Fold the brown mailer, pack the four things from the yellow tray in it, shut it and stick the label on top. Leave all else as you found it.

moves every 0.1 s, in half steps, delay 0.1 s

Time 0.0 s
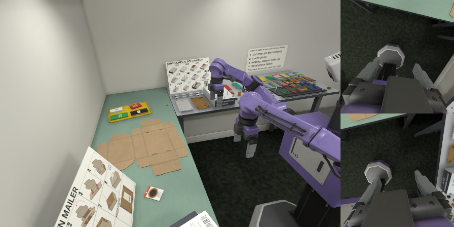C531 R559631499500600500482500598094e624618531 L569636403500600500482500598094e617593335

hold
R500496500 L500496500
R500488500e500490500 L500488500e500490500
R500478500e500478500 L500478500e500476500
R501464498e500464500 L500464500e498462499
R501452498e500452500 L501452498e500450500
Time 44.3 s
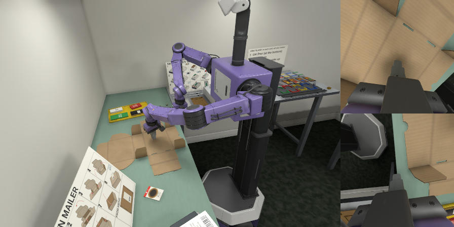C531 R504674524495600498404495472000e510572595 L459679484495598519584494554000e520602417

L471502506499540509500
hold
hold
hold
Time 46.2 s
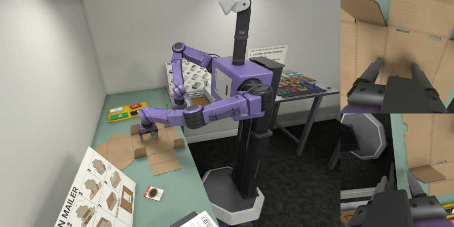C531 R503673524495600499404495472055e510571594 L454682486494598520596500528085e519606424

R470480492497500512500
R462476489495500520500
R454474487493500524500
R444480485491500527500
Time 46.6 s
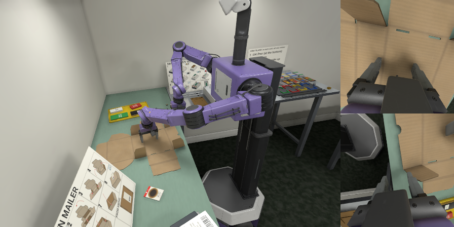C531 R499670522488599497405488472054e510570594 L454682486494598520596500528085e519606424

R437484484492500530500e505504508
R431492480491500532500
R426500480491500532500
R426510480492500530500
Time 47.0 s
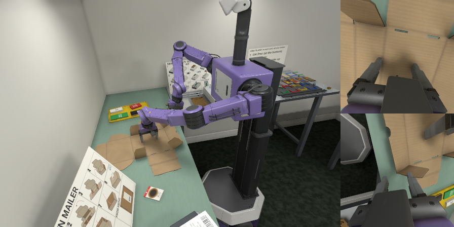C531 R490667520472596492408471473054e511570595 L454682485494598520596500528084e519606424

R426518480491500527500
R423512478493500524500
R426502473494500518500e482512480
R447498455e472504460
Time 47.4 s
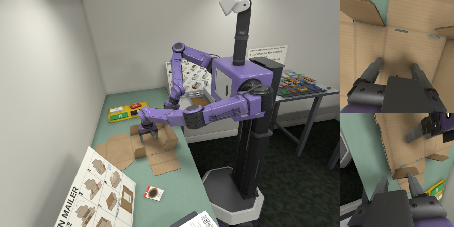C531 R479667516457589488414455475055e509572593 L454682485494598520596500528084e519606424

R478498434500500500500
R507512416507500476500
R524524408513500454500e452490388
R535534416518500438500e457504391
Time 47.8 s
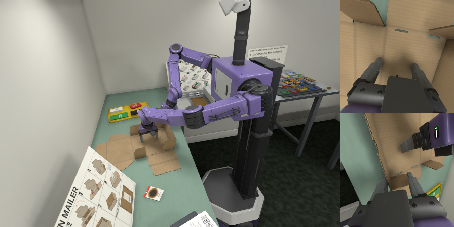C531 R476667509457590488414456475055e504571584 L454682485494598520596500528084e519606424

R540536433516500433500e465522410
R533528459513500443500e476524437
R522516478509500457500e485524463
R512508491505500473500
